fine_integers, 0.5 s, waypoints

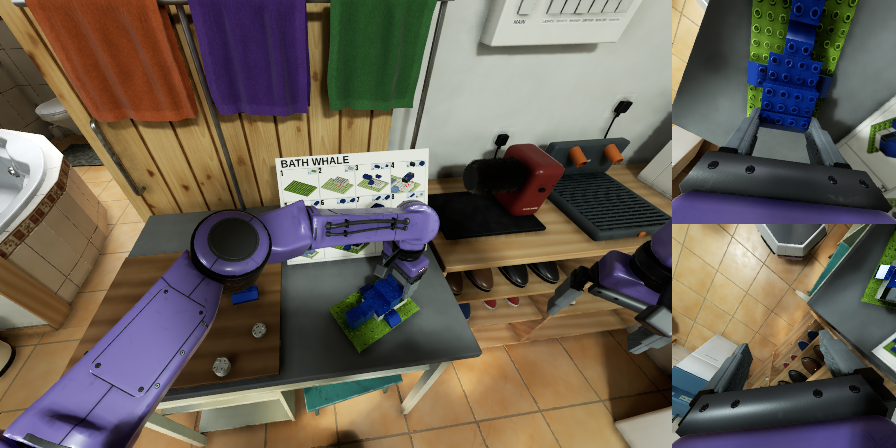R 350 -376 237, 0 0 -100, 50 86 0, 94. L 514 -117 67, 0 0 -100, 79 62 0, 62. Base. Camera 131 6 635, 71 5 -70, 7 -100 0
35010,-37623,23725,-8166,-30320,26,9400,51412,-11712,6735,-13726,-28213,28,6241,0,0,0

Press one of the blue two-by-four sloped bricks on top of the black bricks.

35041,-37614,23710,-8164,-30318,29,9400,51410,-11727,6240,-13837,-28124,27,5243,1,0,0
